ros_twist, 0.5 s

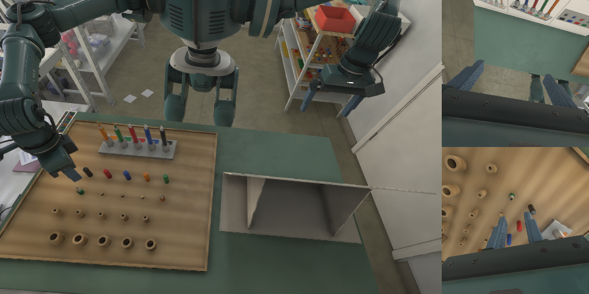R 594 -268 909, -1 0 -100, -71 -71 1, 32. L 393 396 1043, 0 0 -100, 0 -100 0, 110. Base. Camera 842 98 1420, -60 3 -80, -7 99 9

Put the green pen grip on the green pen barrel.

right_twist: {linear: {x: 0.031, y: -0.023, z: -0.072}, angular: {x: 0.02, y: 0.01, z: 1.47}}
right_gripper: {position: 0.032}
left_twist: {linear: {x: 0.000, y: 0.000, z: 0.000}, angular: {x: 0.00, y: 0.00, z: 0.00}}
left_gripper: {position: 0.110}
cmd_vel: {linear: {x: 0.000, y: 0.000}, angular: {z: 0.000}}
